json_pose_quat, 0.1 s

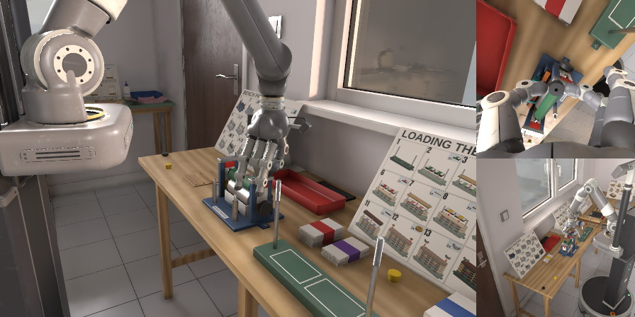R 500 70 139, 0 0 -100, -73 -69 0, 28, tips 0 -26 157, 30 96 176, 0 25 161, -30 95 176. Base. Camera 236 -723 463, 21 92 -32, 98 -22 2
{"arm": {"position": [0.500, 0.070, 0.139], "rotation": [0.001, -0.918, 0.396, -0.001], "gripper": 0.028, "thumb": [0.000, -0.026, 0.157], "index": [0.030, 0.096, 0.176], "middle": [0.000, 0.025, 0.161], "ring": [-0.030, 0.095, 0.176]}, "base": [0.000, 0.000, 0.000]}

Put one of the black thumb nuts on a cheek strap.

{"arm": {"position": [0.500, 0.069, 0.138], "rotation": [0.001, -0.984, 0.179, 0.001], "gripper": 0.037, "thumb": [0.000, -0.030, 0.157], "index": [0.030, 0.113, 0.167], "middle": [0.000, 0.030, 0.160], "ring": [-0.030, 0.110, 0.168]}}
